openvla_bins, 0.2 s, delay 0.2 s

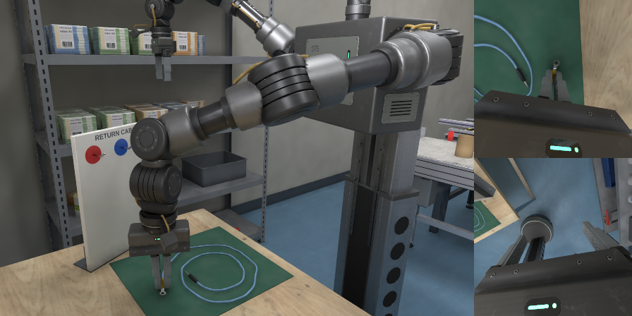R -245 -271 1149, -1 96 28, -41 -26 87, 110. L -148 244 688, -1 96 28, -98 4 -18, 6. Base. Camera 451, 1 -96 -28

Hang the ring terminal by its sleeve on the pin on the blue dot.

128 128 128 128 128 128 255 128 123 127 128 128 128 1 128 128 128
